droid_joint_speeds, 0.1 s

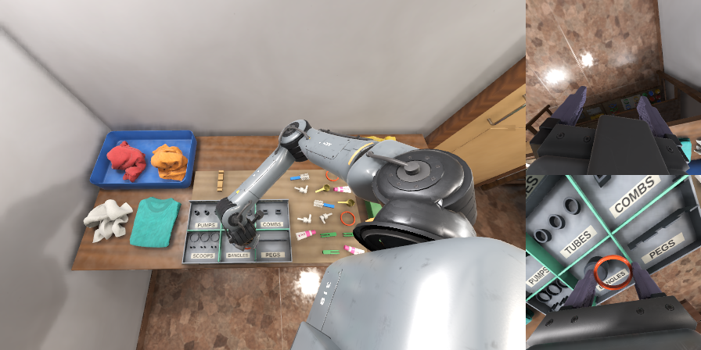R joints 47 32 -92 103 -71 -41 61, 297 -117 95, 0 0 -100, -100 -7 0, 64. L joints -17 9 12 118 43 -107 39, 300 400 179, 0 0 -100, 100 0 0, 94. Torso joints 619. Base. Camera 190 -53 931, 21 -38 -90, -87 -48 0

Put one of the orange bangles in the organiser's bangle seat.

[0.03, -0.21, 0.04, -0.53, 0.21, 0.14, -0.42, 0.39, 0.00, 0.00, 0.00, 0.00, 0.00, 0.00, 0.00, 0.00, 0.000, 0.000, 0.000, 0.00]
